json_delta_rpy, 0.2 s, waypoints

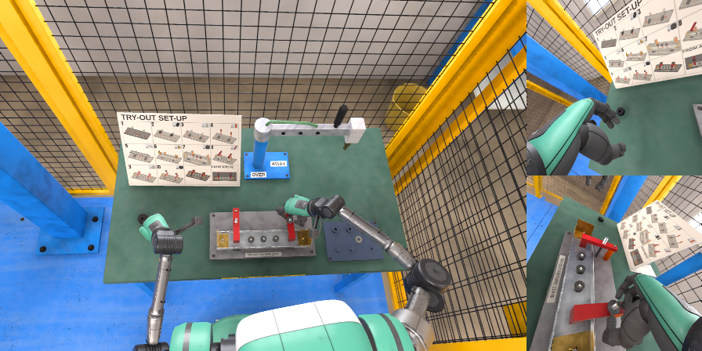R 473 -93 82, -6 4 -100, 50 87 1, 19, tips 16 23 106, 17 71 108, 7 44 74, -10 39 65, -21 38 58. L 409 330 169, 0 0 -100, -82 -58 -1, 33, tips 15 -23 125, 23 -71 125, 6 -71 126, -10 -40 66, -21 -39 59. Base. Camera 35 126 1336, 44 -10 -89, -5 -100 8

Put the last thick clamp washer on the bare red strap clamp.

{"right": {"position": {"x": 0.1, "y": 0.0, "z": 2.0}, "grip": 0.22, "thumb": {"thumb_x": 0.0, "thumb_y": -2.0, "thumb_z": 0.0}, "index": {"index_x": 0.0, "index_y": 1.0, "index_z": 0.0}, "middle": {"middle_x": 0.0, "middle_y": 0.1, "middle_z": 0.3}, "ring": {"ring_x": 0.0, "ring_y": 1.0, "ring_z": 0.4}, "little": {"little_x": 0.0, "little_y": 1.0, "little_z": 1.0}}, "left": {"position": {"x": 0.1, "y": 0.0, "z": -0.1}, "thumb": {"thumb_x": 0.1, "thumb_y": 0.0, "thumb_z": 0.0}, "ring": {"ring_x": -0.1, "ring_y": -0.2, "ring_z": -0.7}, "little": {"little_x": 0.4, "little_y": -0.1, "little_z": 0.0}}, "base": {"forward": 0.0, "left": -0.1, "turn_left": 0.0}}
